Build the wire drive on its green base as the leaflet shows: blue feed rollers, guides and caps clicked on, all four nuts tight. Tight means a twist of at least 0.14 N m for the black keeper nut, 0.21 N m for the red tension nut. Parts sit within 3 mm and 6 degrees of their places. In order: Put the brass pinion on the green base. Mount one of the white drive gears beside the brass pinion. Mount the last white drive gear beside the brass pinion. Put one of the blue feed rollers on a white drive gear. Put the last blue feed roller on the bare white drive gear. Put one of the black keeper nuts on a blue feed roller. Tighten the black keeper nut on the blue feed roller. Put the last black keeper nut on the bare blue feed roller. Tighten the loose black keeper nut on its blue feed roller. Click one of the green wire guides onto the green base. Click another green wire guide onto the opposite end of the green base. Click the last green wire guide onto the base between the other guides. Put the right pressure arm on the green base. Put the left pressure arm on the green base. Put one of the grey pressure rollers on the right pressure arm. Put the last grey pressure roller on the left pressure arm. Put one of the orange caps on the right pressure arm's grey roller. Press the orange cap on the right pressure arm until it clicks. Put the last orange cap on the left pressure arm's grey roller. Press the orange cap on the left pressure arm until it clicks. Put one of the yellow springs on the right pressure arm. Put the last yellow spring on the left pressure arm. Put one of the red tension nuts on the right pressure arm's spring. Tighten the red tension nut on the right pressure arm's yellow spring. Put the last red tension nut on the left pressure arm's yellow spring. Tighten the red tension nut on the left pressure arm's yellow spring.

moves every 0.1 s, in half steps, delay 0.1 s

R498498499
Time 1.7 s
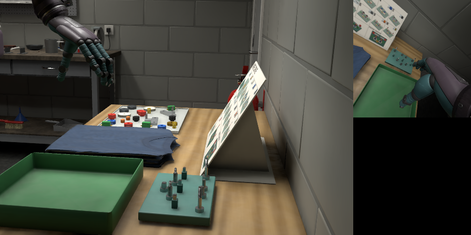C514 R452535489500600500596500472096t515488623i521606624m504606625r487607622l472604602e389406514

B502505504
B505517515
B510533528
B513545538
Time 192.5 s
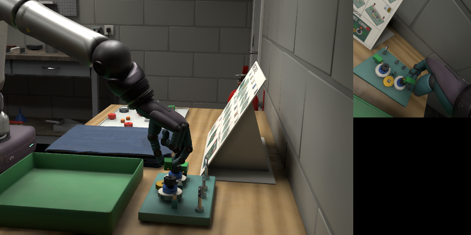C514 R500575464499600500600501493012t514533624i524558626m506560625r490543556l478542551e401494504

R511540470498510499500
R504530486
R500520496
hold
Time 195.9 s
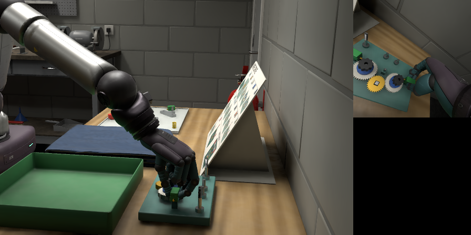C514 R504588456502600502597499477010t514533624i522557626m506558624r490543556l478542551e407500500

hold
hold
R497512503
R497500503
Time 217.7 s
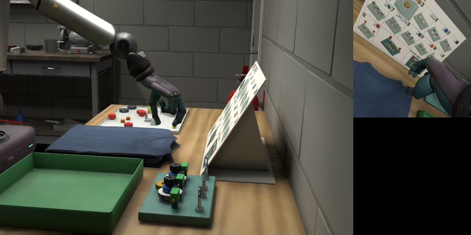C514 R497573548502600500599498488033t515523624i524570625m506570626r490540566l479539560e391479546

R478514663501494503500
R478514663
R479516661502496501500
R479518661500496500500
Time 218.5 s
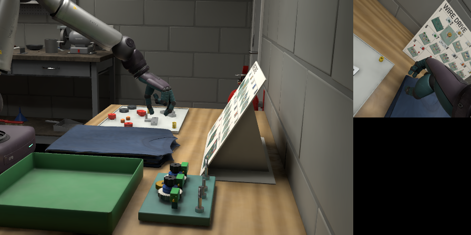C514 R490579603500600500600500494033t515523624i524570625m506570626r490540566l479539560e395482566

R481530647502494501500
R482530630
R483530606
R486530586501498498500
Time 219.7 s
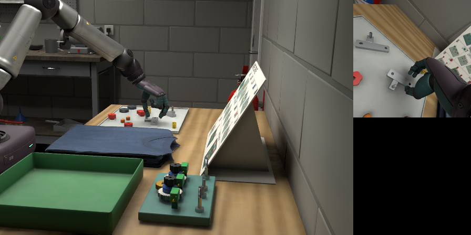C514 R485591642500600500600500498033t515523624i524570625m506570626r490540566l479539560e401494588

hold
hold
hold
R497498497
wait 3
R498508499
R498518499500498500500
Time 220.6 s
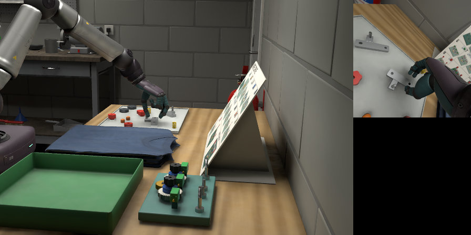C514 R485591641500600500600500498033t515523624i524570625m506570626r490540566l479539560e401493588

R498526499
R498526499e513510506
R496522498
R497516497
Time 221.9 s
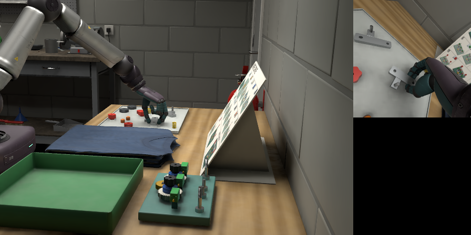C514 R485597641500600500600500499022t515527625i524564626m506564626r490540566l479539560e403495589

R498500499t500507498i499497499m500496498r500500499
Rt501515496i498495498m500493497r500500497l501500498
R498498499t502522493i498492497m500490496
R499490497r500500497l501501497
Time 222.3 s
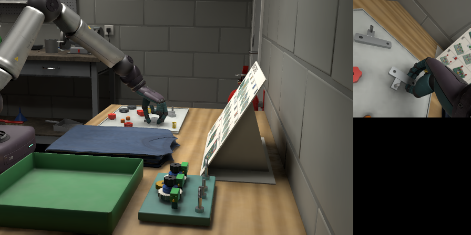C514 R485597642500600500600500499020t515528624i523563625m506563625r490540564l479539559e403495589

R499480493i499491497m500490496r500500497l501500497
R502470475
R505464454500502500500r500500497l500500498
R510462423
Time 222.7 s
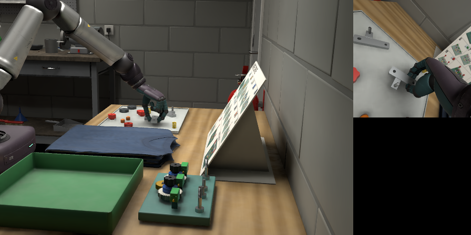C514 R486594639500600500600500499019t515529624i524563625m507563625r490540561l479539555e402494588

R514462399r500501497l500500498
R517464372500502500500
R521464354500504500500r500501498l500501498
R522468341
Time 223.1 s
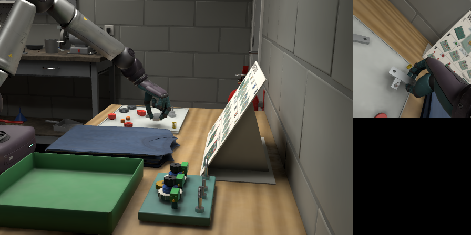C514 R489588622500600500600500497019t515529624i524563625m507563625r490541558l479539553e401489579

R522470337500504500500
R522474337500504500500r499501499l500501499
R522474337
R524476338500504500500
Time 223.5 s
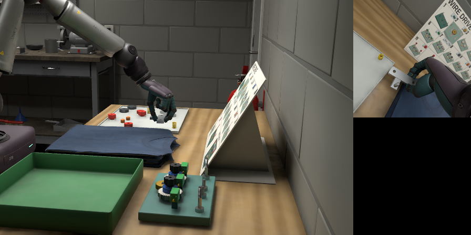C514 R493583595500600500600500495019t515529624i524563625m507563625r490541557l478541552e398483565

R525478336t503520494r500501499l500501499
R525480336500504500500
R523480335500504500500
R523482335
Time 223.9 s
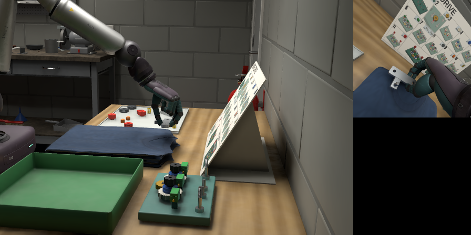C514 R498580568500600500600500493019t516529624i524563625m507562625r490542556l478542551e397481553

R523480335500504500500
R523482335
R524484333500504500500
R523486335
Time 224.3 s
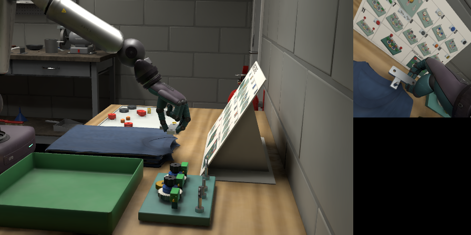C514 R502577540500600500600500491019t516529624i524563625m507562625r490542556l478542551e398481542

R523488335500504500500
R523488335
R523490335501504498500
R523490335
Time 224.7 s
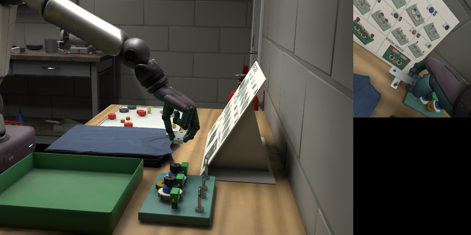C514 R507576513499600500599501489019t516529624i524563625m507562625r490542556l478542551e401484529

R523492335499504497500
R523494335e525550410
R522496337500504500500
R520500347500504500500
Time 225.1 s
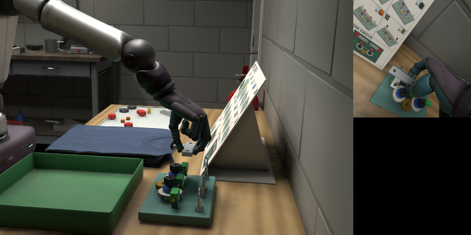C514 R512575485500600500599500487019t516529624i524563625m507562625r490542556l478542551e405490515

R519502364
R515506386
R512510409498502499500
R507514435
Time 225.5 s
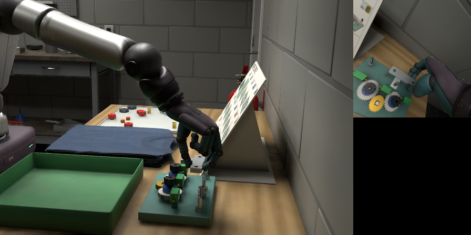C514 R515575462500600500599500486019t516529624i524563625m507562625r490542556l478542551e410501502

R504516460
R501514483
R501508494
Rt501520494m499491497r500501500
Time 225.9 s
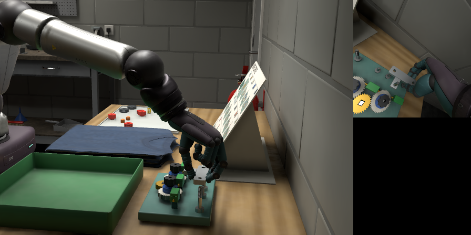C514 R516578455500600500599500485019t516529624i524563625m507562625r490542556l478542551e413506497

hold
hold
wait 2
R498500504
R498500505
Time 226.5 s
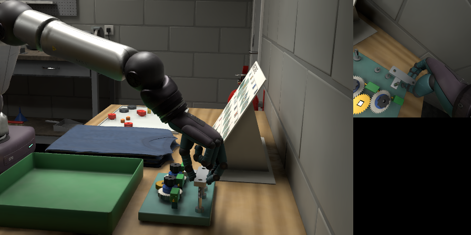C514 R516579455500600500599500485019t516529624i524563625m507563626r490543556l478542551e413506497

hold
hold
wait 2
R499498502503498499500
R498500499503496497500
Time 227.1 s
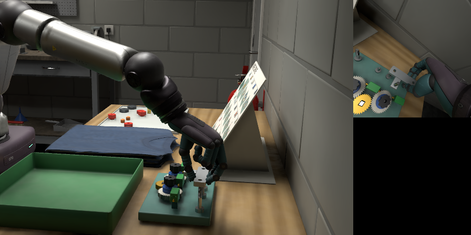C514 R516579455500600500599500485019t516529624i524563625m507563626r490543556l478542551e413506497

R498502499
R498504499
R499506502
R499508502
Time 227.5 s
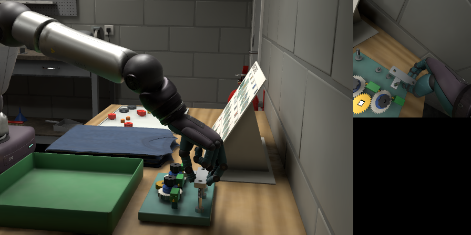C514 R516579455501600501599499487019t516529624i524563625m507563626r490543556l478542551e412507496

hold
hold
R497498501
hold
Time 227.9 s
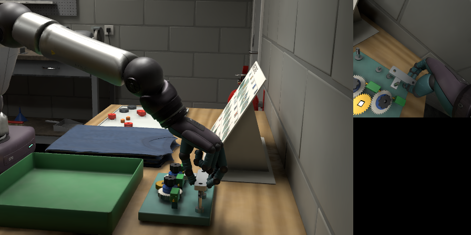C514 R516581455501600501599499487019t516529624i524563625m507563626r490543556l478542551e412507496

hold
R497500501
R497502501
R499506502
R499510502
R499518502
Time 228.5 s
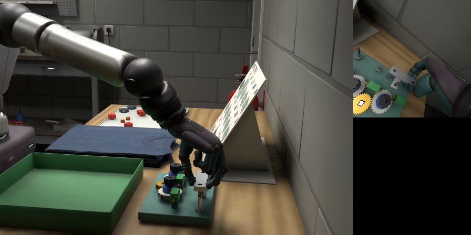C514 R516581455501600501599499487019t516529624i524563625m507563626r490543556l478542551e412507495

R497522501
R497522501
R497516501
R499510502
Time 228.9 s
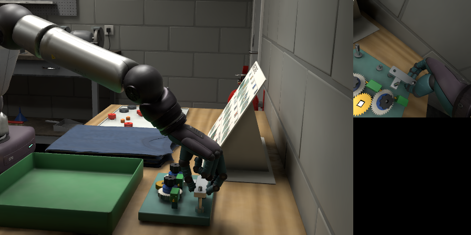C514 R516585455501600501599499487019t516529624i524563625m507563626r490543556l478542551e413508495

R499506502
R498506504
R497508503
hold
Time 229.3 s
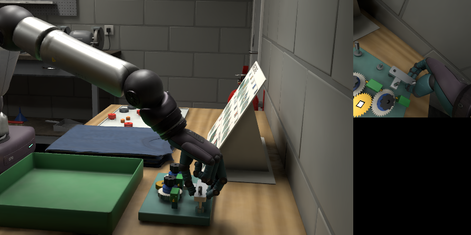C514 R516587455501600501599499487019t516529624i524563625m507563626r490543556l478542551e413509494

hold
hold
R499504502
R499508502
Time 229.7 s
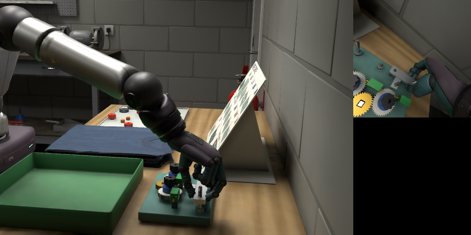C514 R516588455501600501599499487019t516529624i524563625m507563626r490543556l478542551e413509494

R499514502
R499516502
R497514501
R497510501
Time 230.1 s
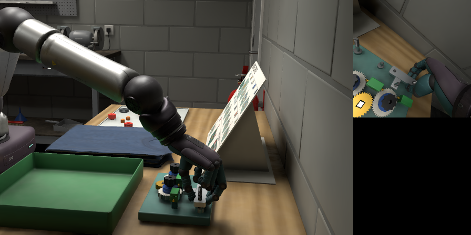C514 R516590455501600501599499487019t515529624i524563625m507563626r490543556l478542551e414510494

hold
hold
hold
hold
hold
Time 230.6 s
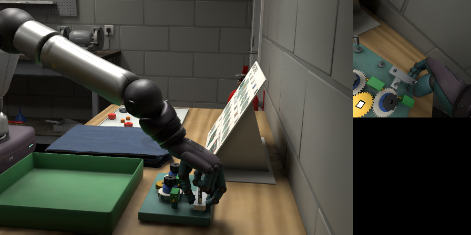C514 R516591455501600501599499487019t515529624i524563625m507563626r490543556l478542551e414510493

hold
R497500501
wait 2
Rt500510498i500495499m499495499
R497496501t500499500i500499500m500499500
R497490501t500498500i500502500m500502500
R499482502t500496500i499504500m500504500
R498466510t500494499i500507499m500508499r500499502l500499501
R498450525500498500500t500496500r500500504l501497503
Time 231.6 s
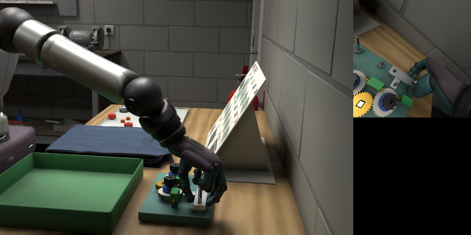C514 R516590455501600501599499487025t515526625i524566626m506566626r490543556l478542551e413510494

R496440553500496500500t500498500i500503500m500504500r500499504l500499504
R494438583500492500500r500498506l501499503
R492444617500488500500m500499500r500498505l500501504
R489452644500486500500r500499504l501499504
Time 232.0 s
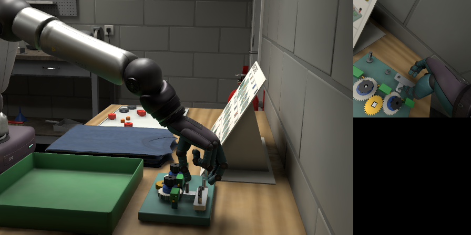C514 R516581465501600501599499490033t515523624i524571625m506571626r490541562l478540555e411504498

R489462663500486500500l501499504
R485472671500484500500r500500502
R486480673500484500500l500500501
R486486673500484500500
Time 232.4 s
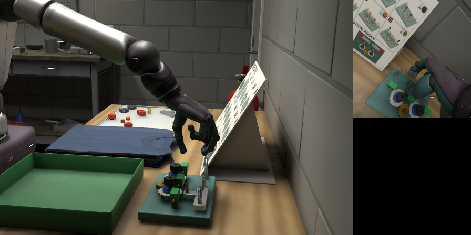C514 R514574492501600501600499498033t515523624i524570626m506571625r490541565l479539559e406493510

R486490673500484500500
R486492673500484500500
R486496673500484500500
R486498673500484500500
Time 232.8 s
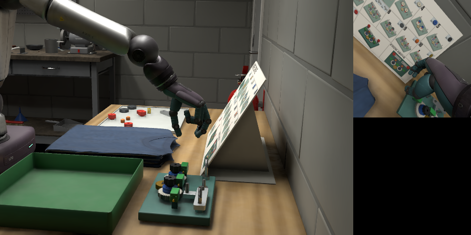C514 R512573521501600501600499508033t515523624i524570626m506571625r490541566l479539559e403487522

R486500673500484500500
R486502673502484501500
R485504671500484500500
R485506671500484500500
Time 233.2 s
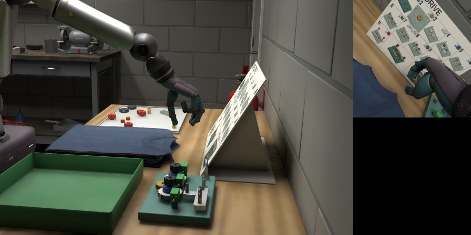C514 R509573550501600501599499517033t515523624i524570626m506571625r490541566l479539559e403484533

R485506673500484500500
R486508673500484500500
R487510672500484500500
R487512672500484500500
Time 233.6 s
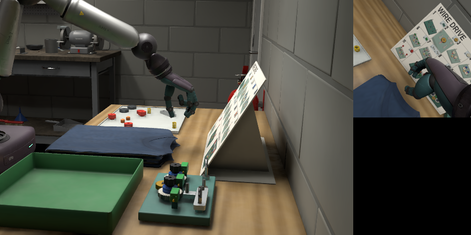C514 R507575580500600500597499526033t515523624i524570626m506571625r490541566l479539559e405484544

R485514671500484500500
R485514671500484500500
R485516671500484500500e536530571
R485516671500484500500
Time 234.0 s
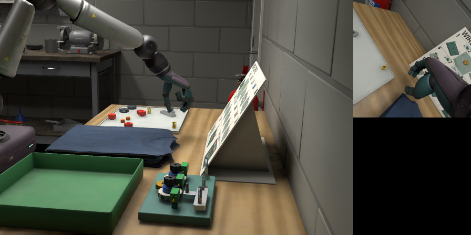C514 R505577609500600500594500535033t515523624i524570626m506570625r490541566l479539559e410487556

R485518671500484500500
R485520671501484498500
R485522671503484499500
R487524667503484499500
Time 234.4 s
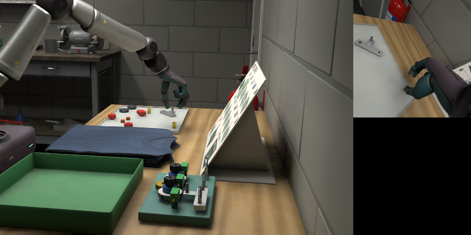C514 R503581638500600500590500544033t515523624i524570626m506570625r490541566l479539559e416493569

R487526656500486500500
R488528641500486500500
R487526617501488498500
R490526592
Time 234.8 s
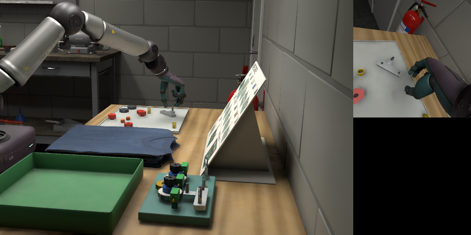C514 R501586664499600499586501551033t515523624i524570626m506570625r490541566l479539559e421505584

R494522563501494498500
R496522540
R498516519
R497512507
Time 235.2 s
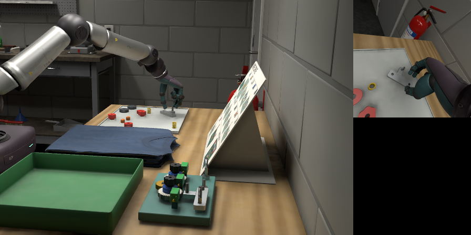C514 R500590675500600499584500554033t515523624i524570626m506570625r490541566l479539559e423513592

hold
hold
hold
hold
hold
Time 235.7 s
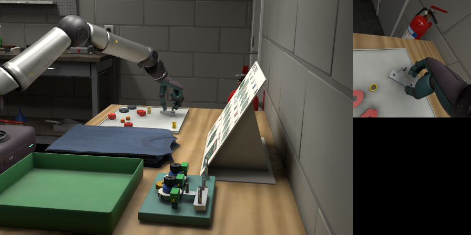C514 R500591676500600500584500554033t515523624i524570626m506570625r490541566l479539559e423514593

hold
R498496495
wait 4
R498508499
R498518499
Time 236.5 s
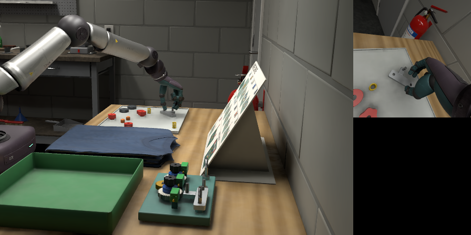C514 R500591676500600500584500554033t515523624i524570626m506570625r490541566l479539559e423514593

R496526498
R497526497
R497520497
R499514497
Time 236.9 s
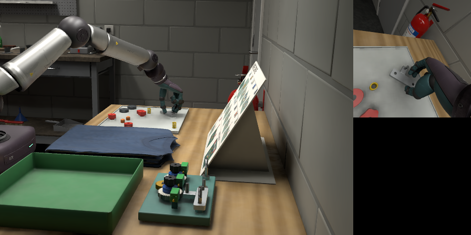C514 R500595676500600500584500554033t515523624i524570626m506570625r490541566l479539559e423515594

hold
R498502499
hold
hold
Rt500505500i500495500m500495500
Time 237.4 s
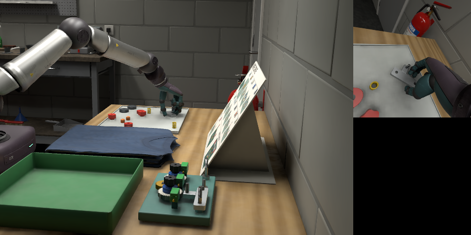C514 R500597676500600500584500554033t515523624i524570626m506570625r490541566l479539559e424516594

hold
Rt500505500i500494500m500495500
Rt500505500i500494500m500495500
Ri500494500m500495500
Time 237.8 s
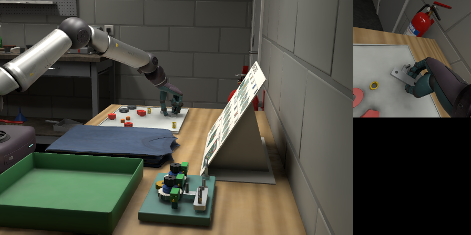C514 R500597676500600500584500554023t515527625i524565626m506565625r490541566l479539559e424516594

Rt499500500i500499500m500497500
Rt500508498i499496498m500497498r500500499
Rt501515495i499493497m500494497r500500497l500500498
Rt502521493i499490497m499492496l501500497
Rr500500497
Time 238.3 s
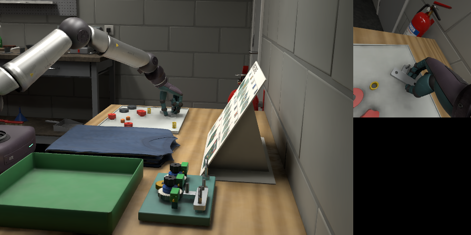C514 R500597676500600500584500554020t515528624i524563625m507563625r490541565l479539559e424516594

R499494497m499491496r500500497l501501497
R497486497i498490497
R495474491502492501500r500500497l500500498
R490462478502480501500r500500497l500500498
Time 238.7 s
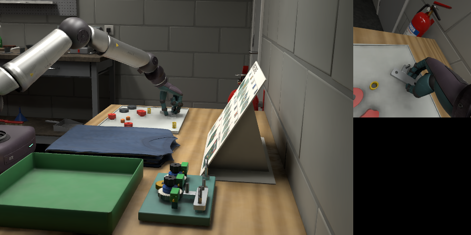C514 R500597676500600500584500554019t515529624i524563626m506563625r490541561l479540555e424516594

R485458460502462501500
R477460444500444500500r500501497l500501498
R472468431500432500500
R468474424500422500500
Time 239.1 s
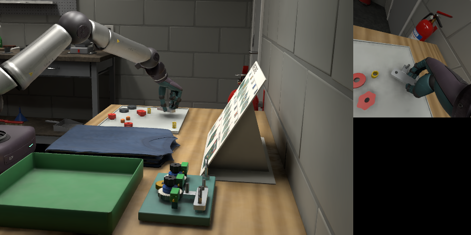C514 R498591670500600500573500569019t515529624i524563626m506563625r490541558l479540553e427510584

R466480419502418501500r499501499l500501499
R466484419502416501500
R467488417502416501500
R467494417502414501500
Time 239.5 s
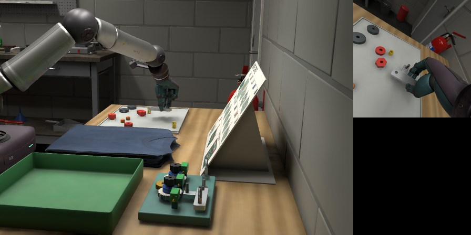C514 R493588657500600499535501594019t515529624i524563626m506563625r490542557l478541551e435510563

R467500417502416501500
R466508419501418503500e538558434
R470514425501426503500
R474522436499436502500
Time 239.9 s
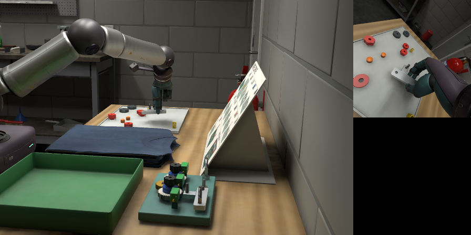C514 R488588644501600500487500599019t515529624i524563626m506563625r490542556l478541551e442517548

R480526452499450502500
R486528468499468502500
R493526482499482502500
R495518491
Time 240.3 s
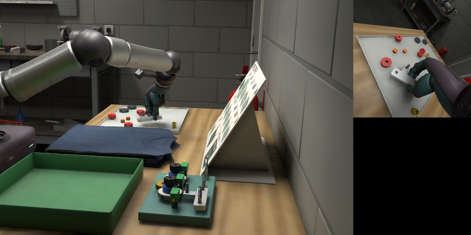C514 R484592635500600500457500590019t515529624i524563626m506563625r490542556l478541551e446524543

hold
hold
hold
hold
R498504499
